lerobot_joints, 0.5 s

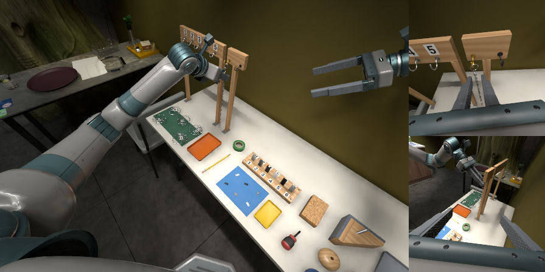R joints 59 36 -24 78 -79 90 -50, 723 -214 407, 15 85 -50, 99 -16 1, 128. L joints 55 28 -42 102 40 -70 -158, 797 103 336, 72 -39 -58, -47 -88 0, 24. Torso joints 813. Camera 133 18 734, 63 16 -76, 24 -97 0
{"right_j1.pos": 58.8, "right_j2.pos": 35.6, "right_j3.pos": -23.6, "right_j4.pos": 78.0, "right_j5.pos": -79.3, "right_j6.pos": 89.7, "right_j7.pos": -50.3, "right_grip.pos": 100, "left_j1.pos": 55.2, "left_j2.pos": 28.0, "left_j3.pos": -42.4, "left_j4.pos": 101.9, "left_j5.pos": 40.4, "left_j6.pos": -70.3, "left_j7.pos": -158.1, "left_grip.pos": 19, "t1.pos": 812.9}

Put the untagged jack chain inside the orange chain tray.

{"right_j1.pos": 58.8, "right_j2.pos": 35.6, "right_j3.pos": -23.6, "right_j4.pos": 78.0, "right_j5.pos": -79.3, "right_j6.pos": 89.6, "right_j7.pos": -50.4, "right_grip.pos": 100, "left_j1.pos": 55.5, "left_j2.pos": 27.7, "left_j3.pos": -43.7, "left_j4.pos": 100.1, "left_j5.pos": 40.0, "left_j6.pos": -68.3, "left_j7.pos": -158.1, "left_grip.pos": 12, "t1.pos": 813.5}
